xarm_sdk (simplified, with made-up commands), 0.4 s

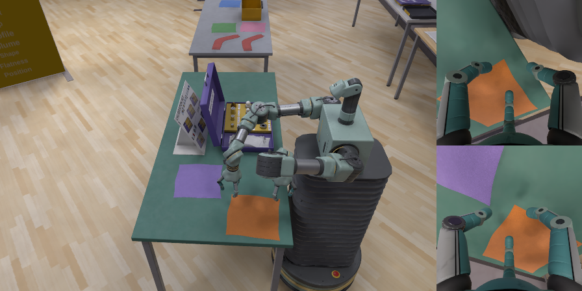R 539 95 63, 5 2 -100, -100 8 -5, 68, tips 0 -42 146, 36 21 147, -36 21 147. L 286 115 64, -5 4 -100, -99 9 5, 68, tips 0 42 147, 36 -21 146, -36 -21 146. Base. Camera 474 1233 1354, 8 -75 -66, -100 -7 -4
right.set_servo_cartesian([538.5, 95.3, 62.5, -177.0, 1.6, -94.7])
right.set_gripper_position(406)
right.move_thumb(0.0, -42.1, 146.4)
right.move_index(36.3, 20.7, 147.0)
right.move_middle(-36.3, 20.9, 146.6)
left.set_servo_cartesian([286.5, 114.6, 63.7, 177.0, 2.0, -95.0])
left.set_gripper_position(406)
left.move_thumb(0.0, 41.9, 146.6)
left.move_index(36.4, -21.1, 146.4)
left.move_middle(-36.2, -20.9, 146.5)
base.move(0.0, 0.0, 0.0)

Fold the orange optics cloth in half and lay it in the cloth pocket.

right.set_servo_cartesian([538.0, 99.7, 61.9, -177.0, 1.4, -94.7])
right.move_thumb(0.0, -42.2, 146.4)
right.move_index(36.4, 20.9, 146.9)
right.move_middle(-36.6, 20.6, 146.5)
left.set_servo_cartesian([286.4, 118.8, 63.2, 177.0, 1.7, -95.0])
left.set_gripper_position(404)
left.move_thumb(0.0, 41.9, 146.0)
left.move_index(36.4, -21.2, 146.4)
left.move_middle(-36.3, -21.0, 146.4)
